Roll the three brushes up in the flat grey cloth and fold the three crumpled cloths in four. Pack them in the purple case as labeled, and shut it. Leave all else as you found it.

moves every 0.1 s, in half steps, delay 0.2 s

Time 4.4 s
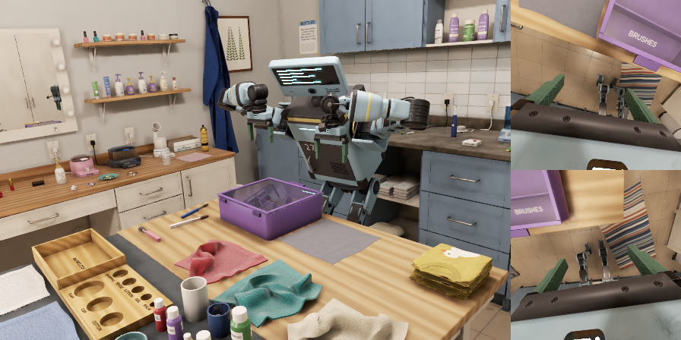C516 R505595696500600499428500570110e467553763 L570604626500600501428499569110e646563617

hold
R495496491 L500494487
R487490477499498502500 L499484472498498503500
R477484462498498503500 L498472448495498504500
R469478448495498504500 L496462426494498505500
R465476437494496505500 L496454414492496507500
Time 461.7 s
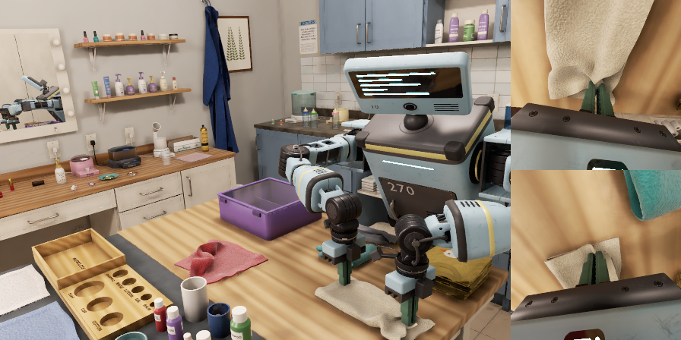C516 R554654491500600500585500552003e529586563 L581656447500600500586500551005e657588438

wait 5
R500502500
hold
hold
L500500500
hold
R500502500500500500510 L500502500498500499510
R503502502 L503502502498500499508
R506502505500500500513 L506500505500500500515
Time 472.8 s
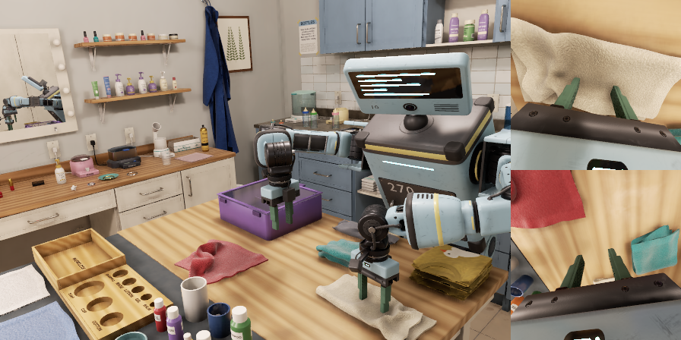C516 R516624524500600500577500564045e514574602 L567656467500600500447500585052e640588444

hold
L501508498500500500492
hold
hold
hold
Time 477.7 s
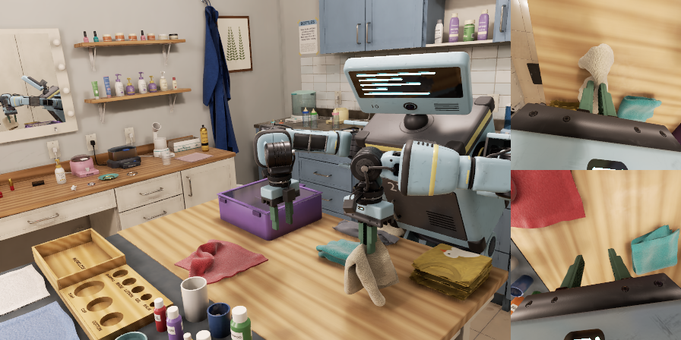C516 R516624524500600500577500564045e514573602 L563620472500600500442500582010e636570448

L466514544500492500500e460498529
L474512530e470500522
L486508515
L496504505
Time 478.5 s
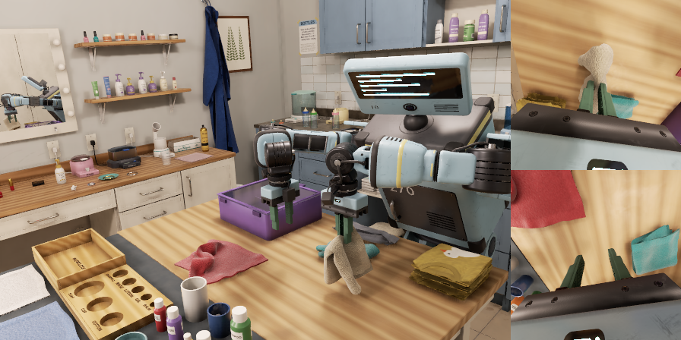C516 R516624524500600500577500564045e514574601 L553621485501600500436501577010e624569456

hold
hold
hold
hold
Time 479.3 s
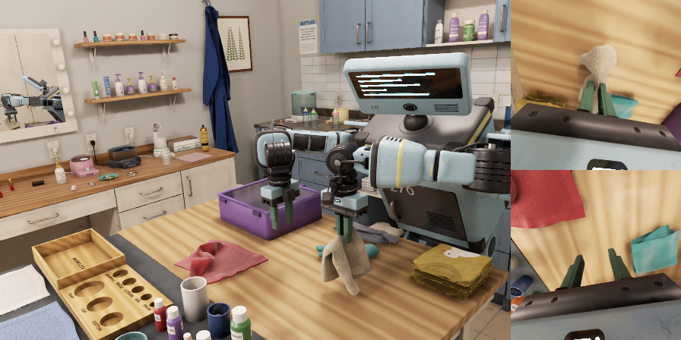C516 R516624524500600500577500564045e514574602 L553621485501600500436501577010e624569456

hold
hold
hold
hold
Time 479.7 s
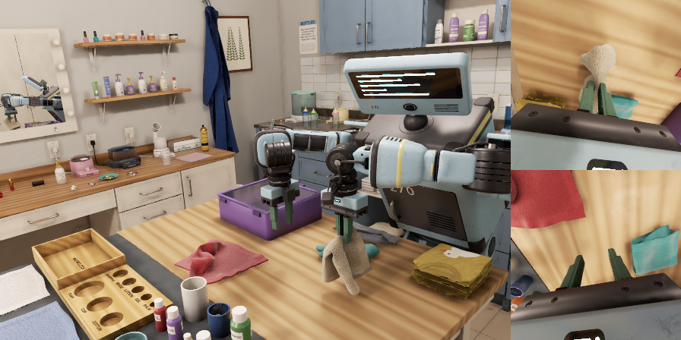C516 R516624524500600500577500564045e514574602 L553621485501600500436501577010e624569456

hold
hold
hold
hold
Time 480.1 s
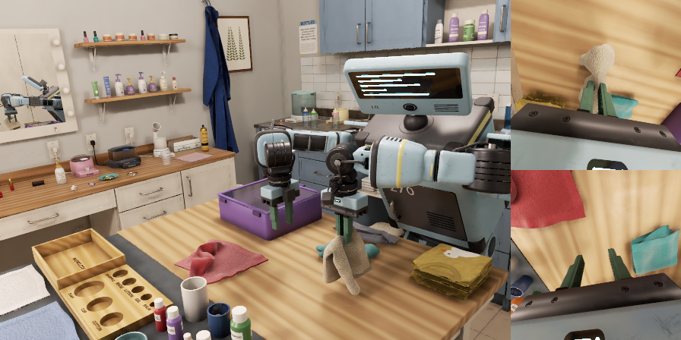C516 R516624524500600500577500564045e514574602 L553621485501600500436501577010e624569456

hold
hold
L505508494503500502500
L510516487506500505500
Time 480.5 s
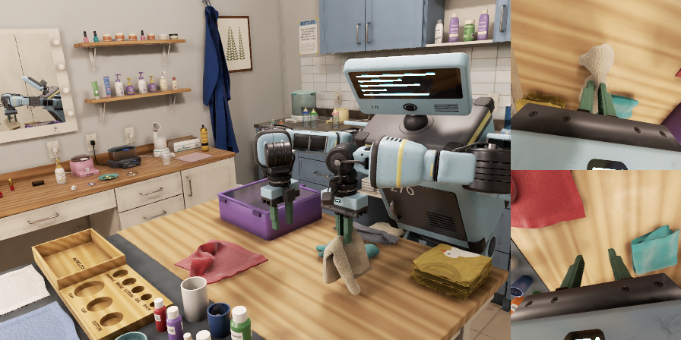C516 R516624524500600500577500564045e514574602 L553621485501600500436501577010e624569456

L516526482509498507500
L520534477511498509500
L524536473511500511500
L525532471511500511500
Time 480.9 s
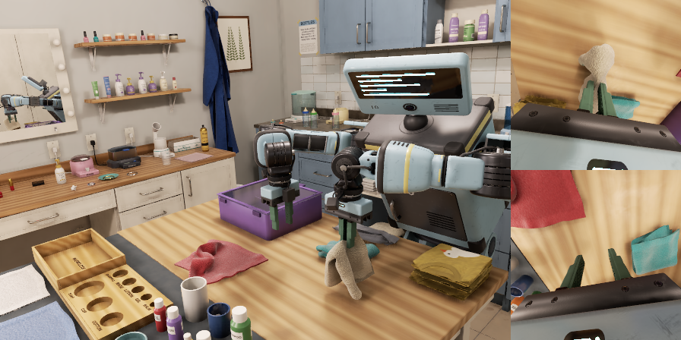C516 R516624524500600500577500564045e514574602 L555624483497600504436496576010e628572453

L525530471513500510500
L525532471511500509500
L523532470511500509500
L525530471511500509500
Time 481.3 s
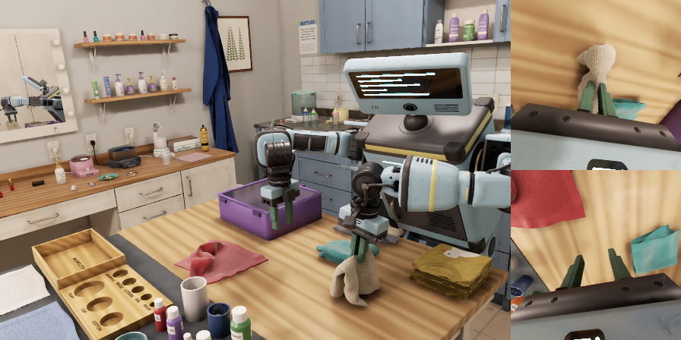C516 R516624524500600500577500564045e514574602 L561632476489599513436483575010e641581444

L526530470511500509500e547522481
L526530470511500509500
L525528471511500509500
L525530471510500510500
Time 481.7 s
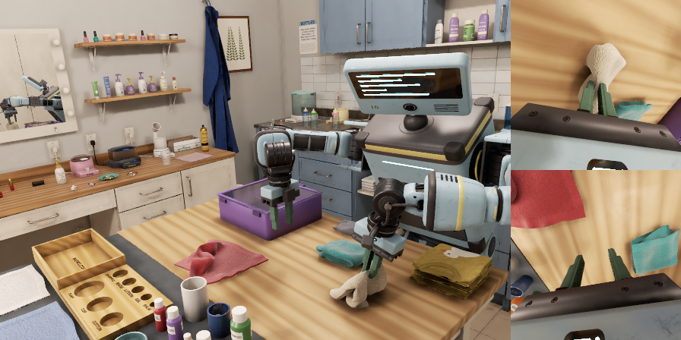C516 R516624524500600500577500564045e514574602 L565638470484597519437475574010e649585440

L524528468511500511500
L526530470511500509500
L526530470508500506500
L525530471506500505500
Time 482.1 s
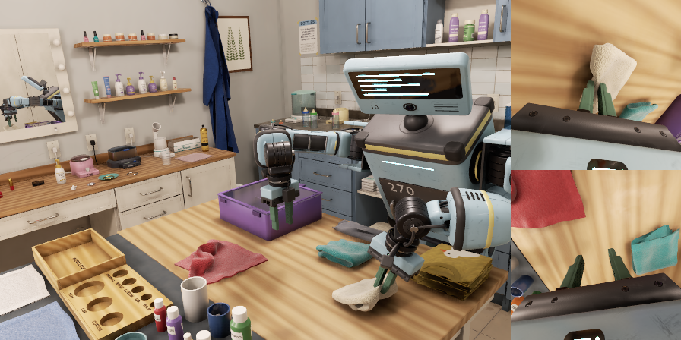C516 R516624524500600500577500564045e514574602 L571645464477594527440465571010e660590437

L518526476
L513520483502500501500
L507508491
hold
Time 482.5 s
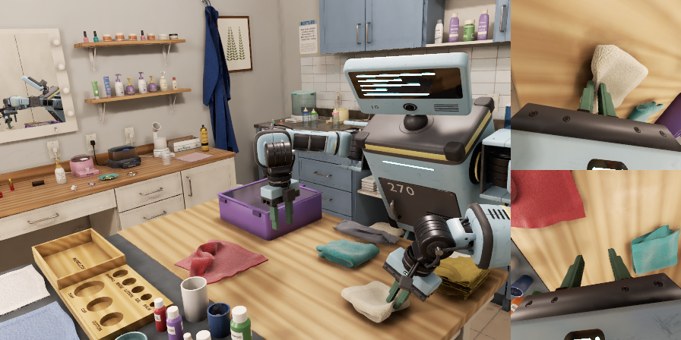C516 R516624524500600500577500564045e514574602 L576652457474591531441459570010e668595436

hold
hold
L502490497498500499525
L505478494495500496534e498478499
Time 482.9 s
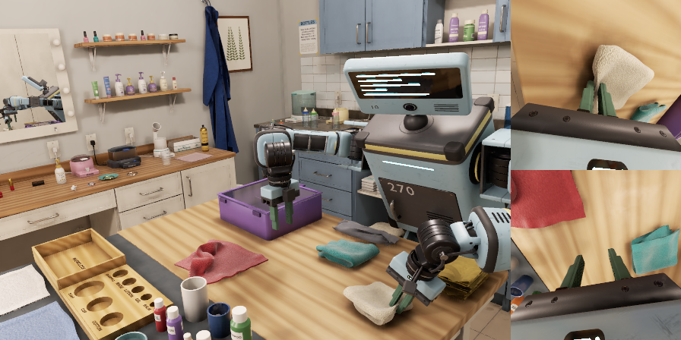C516 R516624524500600500577500564045e514574602 L577652457474591531441459570010e669595436

L509462492491500493500
L512452491487502490516
L511452499487510490500
L507456508486520489500
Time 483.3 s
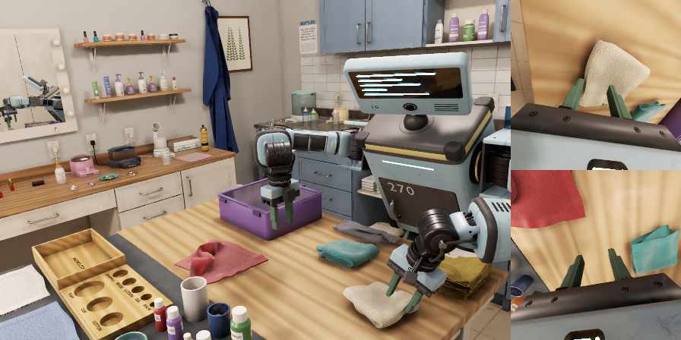C516 R516624524500600500577500564045e514574602 L578646455477594526440465572046e668592436

L503460515485526491500
L503462520485528491500
L504464521485528491500
L503464520486526492500
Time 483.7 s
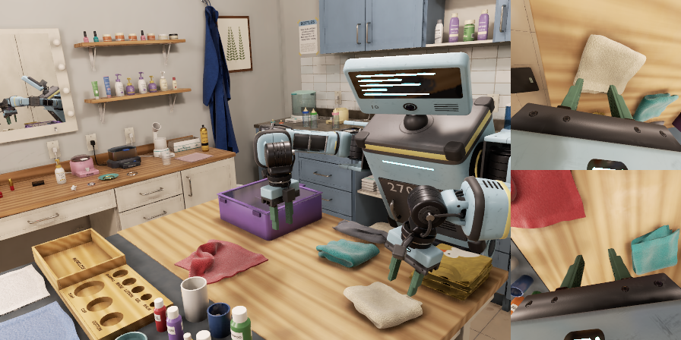C516 R516624524500600500577500564045e514574602 L580637457487597519449477583045e664586436

L502470517488522493500
L501480511492516494500
L501490506495508496500
hold
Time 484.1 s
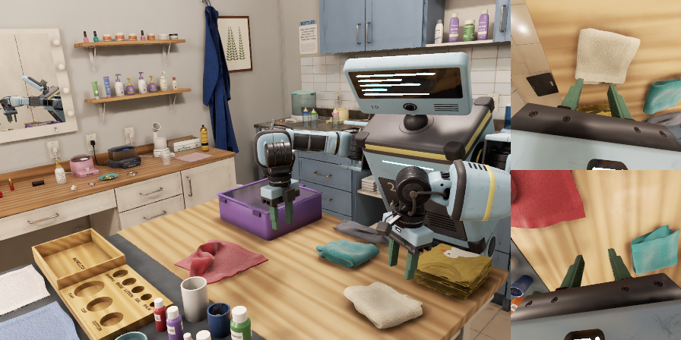C516 R516624524500600500577500564045e514574601 L580629461496599510465489593045e658580438

hold
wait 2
B500499500
B500496500
L499500502 B500492500
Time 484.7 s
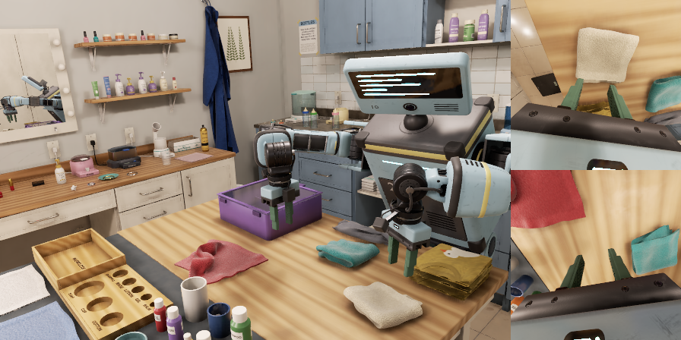C516 R516624524500600500577500564045e514574602 L580629461497600509466490594045e657580438

B500487500
B500483500
B499479501
B499476501
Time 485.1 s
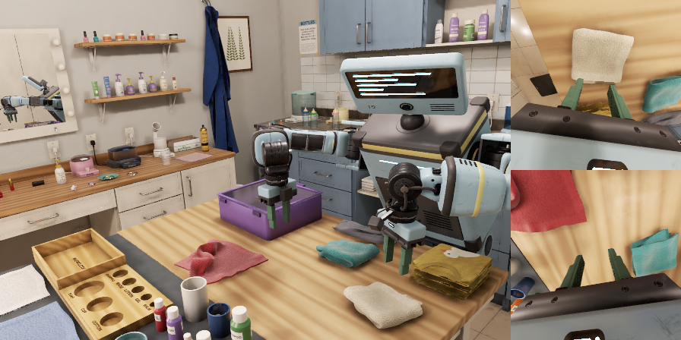C516 R513624527500600500577500564045e512574604 L578629464497599509466490594045e655580441

B500472501
B500469500
B499467500
B499465501
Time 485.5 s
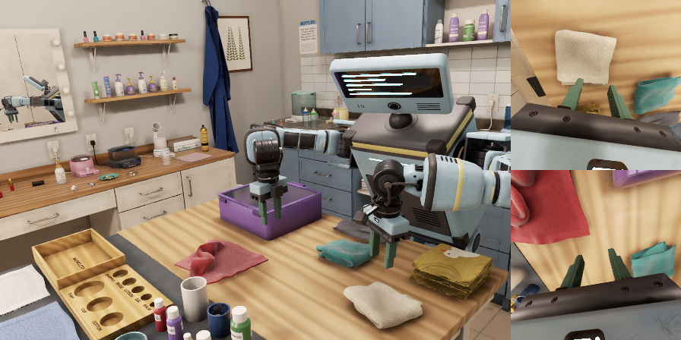C516 R507624535500600500577500564045e505574612 L571629473497599509466490593045e649580449

B500463501
B500462501
B499462501
B499462501
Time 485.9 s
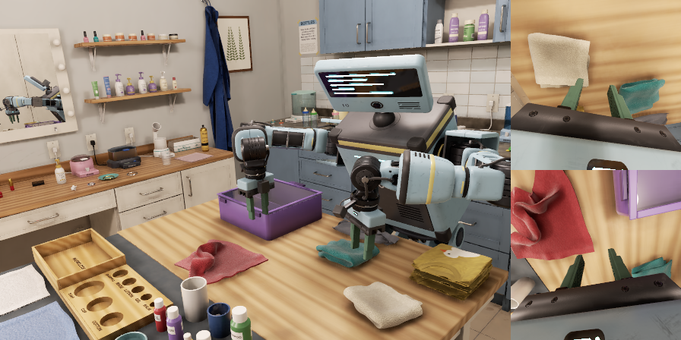C516 R497624547500600500576500564045e496574623 L562629485497600509466490593045e640580460

B499462500
B500463500
B500465501
B500467501
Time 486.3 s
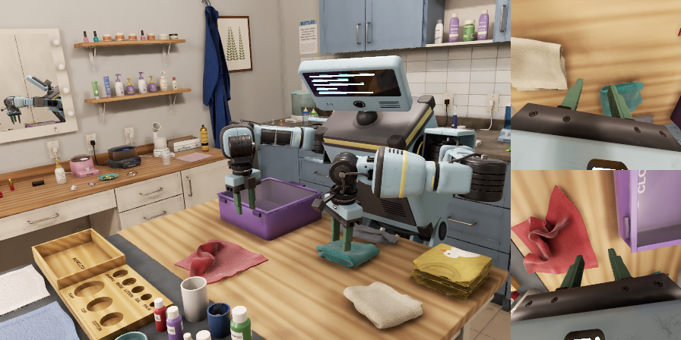C516 R487624560500600500576500565045e485574636 L551629498497600509466490593045e630580473

B499469501
B499472500
B499475500
B500479500
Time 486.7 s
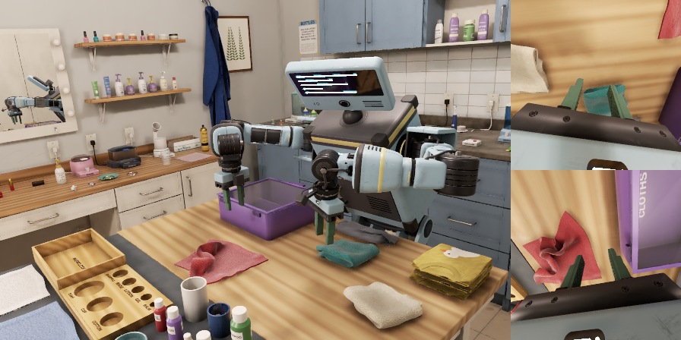C516 R478624570500600500576500565045e476574646 L542629508497600509465490593045e621580484

B500483501
B500487501
B500491500
hold
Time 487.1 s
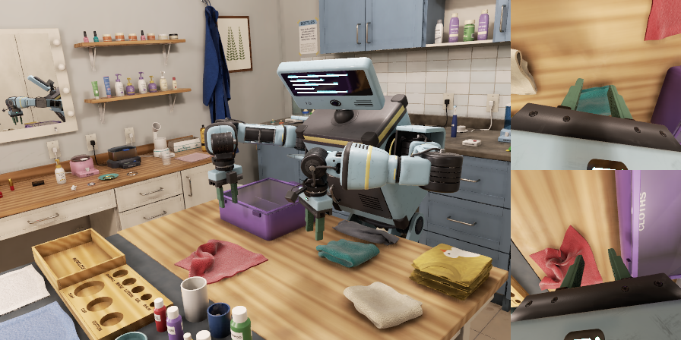C516 R472624577500600500576500565045e470574654 L537629515497600509465490593045e615580492

hold
hold
hold
hold
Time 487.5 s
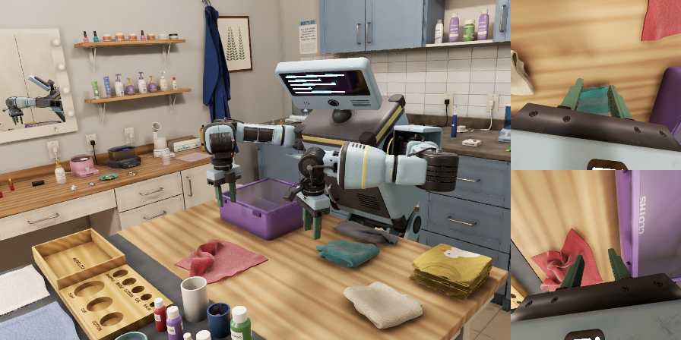C516 R471624578500600500576500565045e468574655 L536629516497600509465490593045e613580493

L499500502
R497504498 L493502502500506500500
R494508495 L485506506500514500500
R488512493500498500500 L473510512497524500500
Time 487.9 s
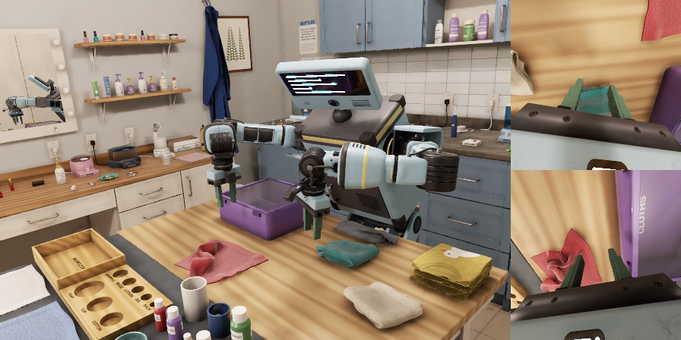C516 R471624578500600500576500565045e468574655 L536629516497600509466490593045e613580493

R483516492 L465512513497530500500
R482518491500496500500 L462512516497532500500
R482518491 L463512515496532502500
R483516492500498500500 L463514515496532502500
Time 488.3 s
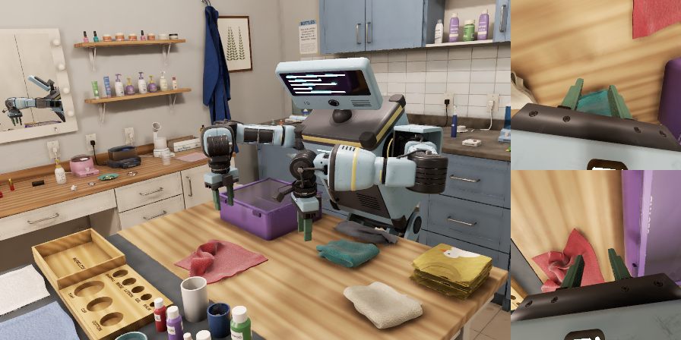C516 R468627576500600500575500566045e468576654 L529631519498600508487491599045e605581495

R483516492500498500500 L463514515497534500500
R483516492 L463512515497532500500
R482518491500498500500 L463512515497532500500e461500518
R483518489500496500500 L463512515497532500500e463498519
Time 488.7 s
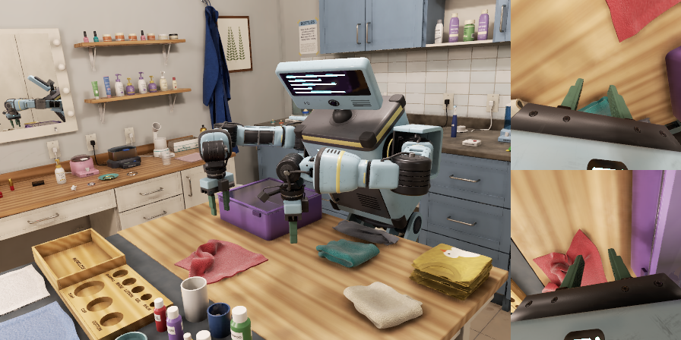C516 R464631574500600500574500567045e468578652 L521634522500600506511494599045e596582499

R485516491 L462512516496532502497
R483516492499498502500 L462512516498532503500
R483518492 L462514516497534500500
R482516491500498500500 L463514515497532500500
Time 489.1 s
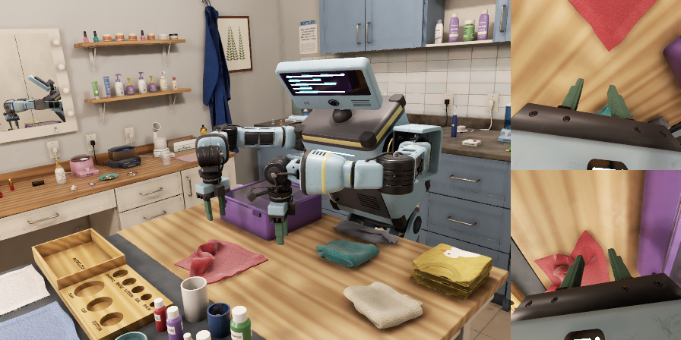C516 R461634573500600500573500569045e469579650 L514637525500600504532496595042e590582502

R483516489500496500497 L463514515497532500500
R483516489 L462512513496532502500
R483516492500498500500 L461512515496532502500
R483518492500498500500 L462514516497532500500
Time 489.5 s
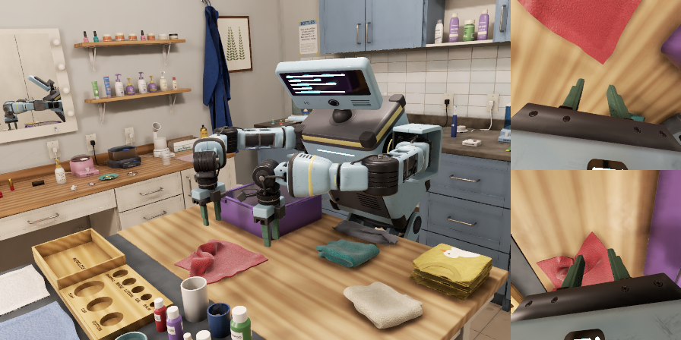C516 R457637571500600500571500570042e469581647 L506640528501600503554497584042e582584507

R483518492500498500500 L465514516497532500500
R486512492500498500500 L471510511499526502500
R489508494 L479506507499518502500
R495504496499498502500 L489502504
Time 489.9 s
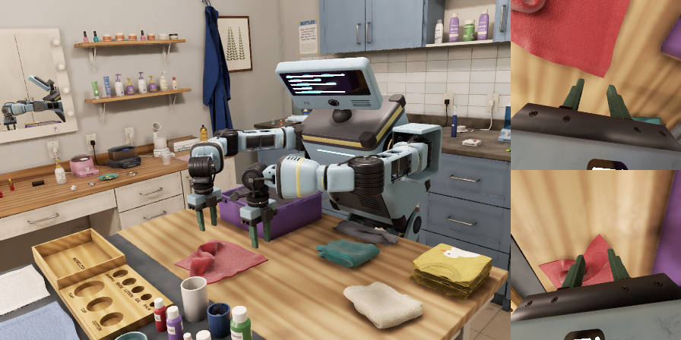C516 R453641569500600500570499571042e470583645 L498643532501600500573499569042e574586513

hold
L500500500500500500500
L500500500
hold
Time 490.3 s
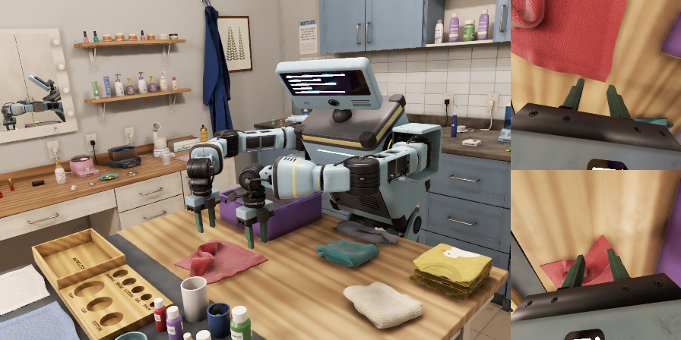C516 R452642568500600500570500572042e470584644 L496643533500600500576500565042e572587516

hold
R503504500500494500500 L499504502
R504510501501484498500 L499510502500502500500
R507516501501474498500 L498514503e502500501
R510518500500468500500 L498518503500502500500
R510520500500466500500 L496520505500504500500
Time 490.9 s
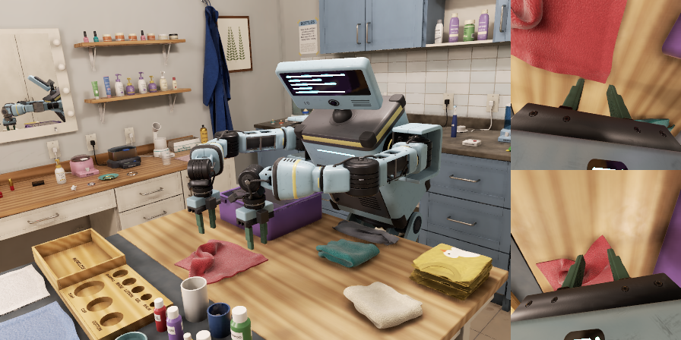C516 R453643568500600500564500577042e470584644 L496644533500600500577500564042e571587516

R509522502498466499500 L498522506
R507526501498464499500 L498524503500502500500
R504528501500466500500 L499528502
R503526500500472500500 L499528502
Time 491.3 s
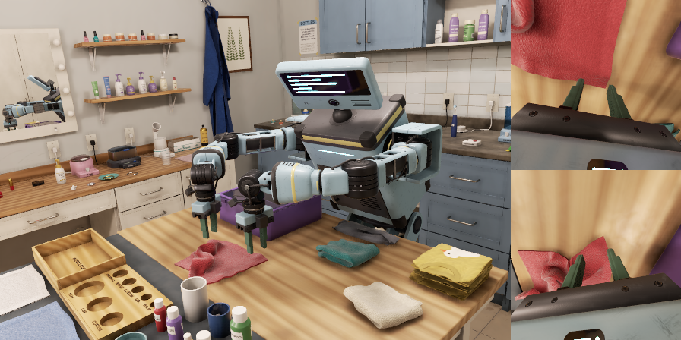C516 R455648568501600500542500591042e470587644 L495649534500600500578500562042e571589517

R503522500500480500500 L499524502
R500514500500490500500 L500512500
hold
hold
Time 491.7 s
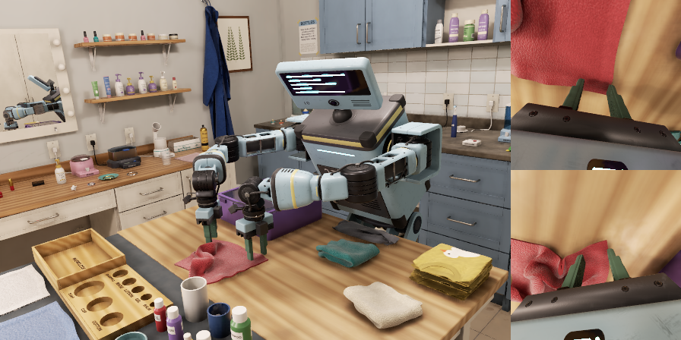C516 R456653568500600500525500597042e470590644 L495654534500600500578500562042e570592517

L500500500
R500500500
R500502500 L500504500
R500506500 L500506500
R500508500 L500506500
R500508500 L500506500
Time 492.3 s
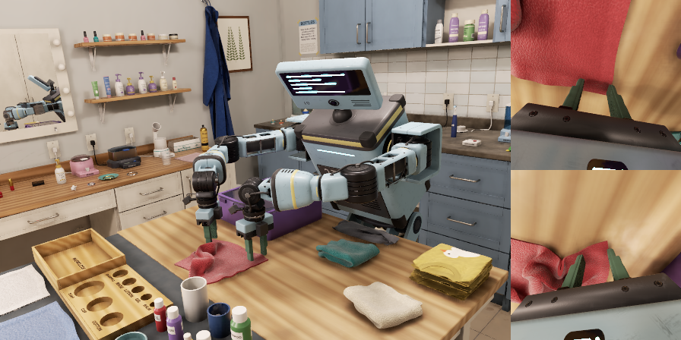C516 R456653568500600500524500597042e470590644 L495655534500600500578500562042e570592517

R500506500 L500508500
R500506500 L500508500
R500508500 L500506500
R500508500 L500506500
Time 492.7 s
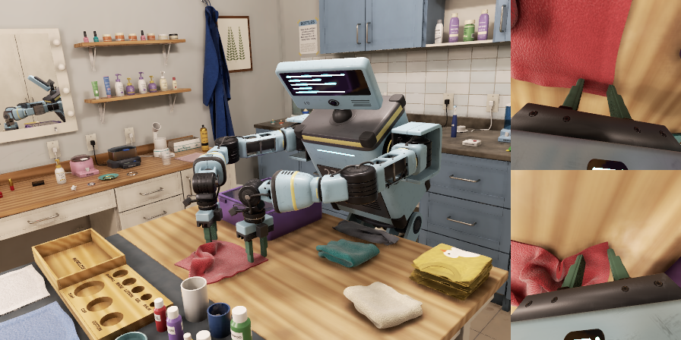C516 R456655568500600500524500597042e470591644 L495656534500600500578500562042e570593517

R500508500 L500506500
L500508500
R499508502 L500508500
R499508502501500498494 L500508500500500500492
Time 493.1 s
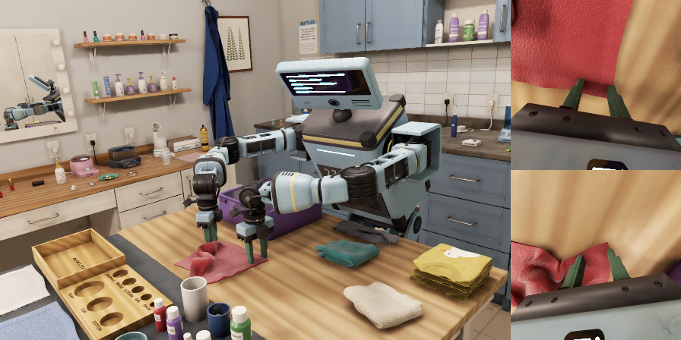C516 R456655568500600500524500597042e470591644 L495657534500600500578500562042e570594517

hold
L500506500
R502508501
R502508501502500501493 L500506500500500500494
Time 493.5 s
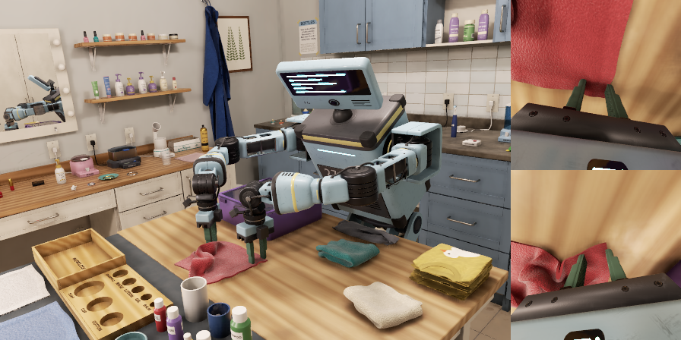C516 R455655568501600500524500597036e470591644 L495657534500600500578501562035e570594517

hold
R500508503501500498493 L500508500501500498493
R500508503501500498500
R499508502501500498494 L501508498501500498494
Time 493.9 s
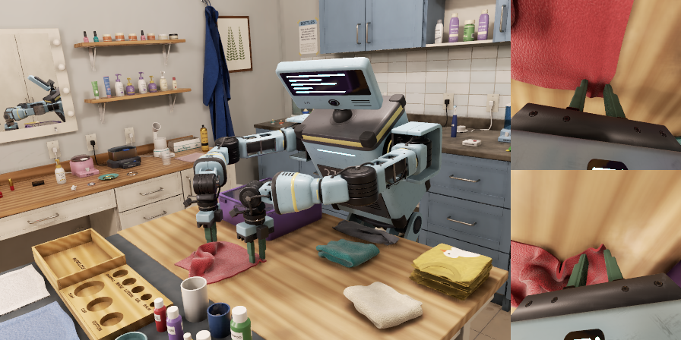C516 R456655568500600500524501597030e470591644 L495657534499600500578501562030e570594517

L501506498
R499510502503500500493 L501506498500500500493
hold
R500508503502500501496 L500508500500500500496
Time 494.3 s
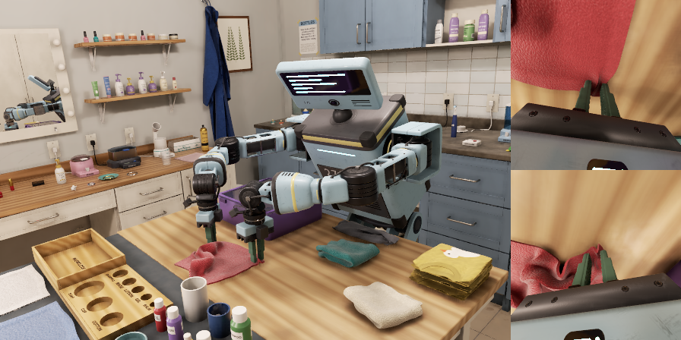C516 R456655568501600499524501597018e470591644 L495657534499600500578500562018e570594517

hold
R500508503501500498500
hold
L502506501
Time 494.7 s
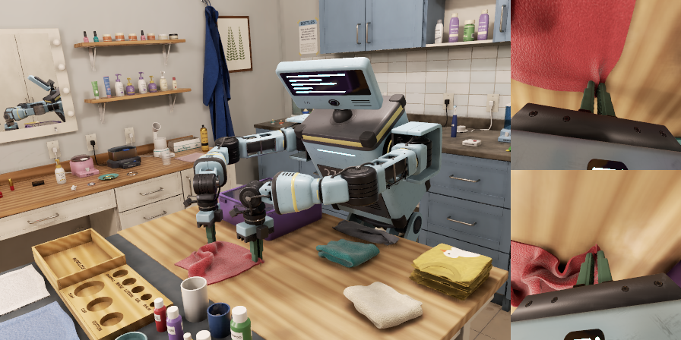C516 R456655568500600500524501597008e470591644 L495657534499600500578501562007e570594517

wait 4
L501508498
R500510503
hold
R500508503 L500506500
L500506500500500497500
hold
hold
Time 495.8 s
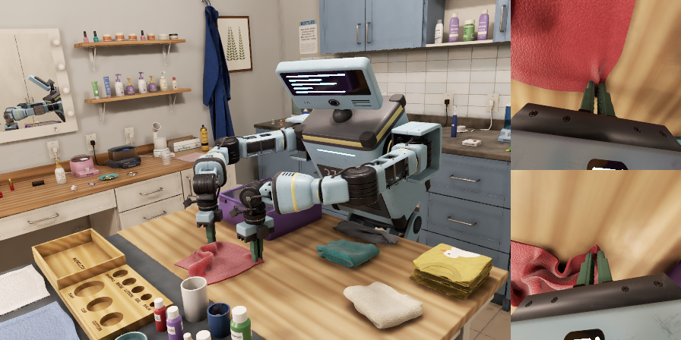C516 R456655568500600499524500597008e470591644 L495657534499600500578501562007e571594517

hold
L500508500
hold
hold
R499510502
hold
L501506498
hold
R500508503 L500508500
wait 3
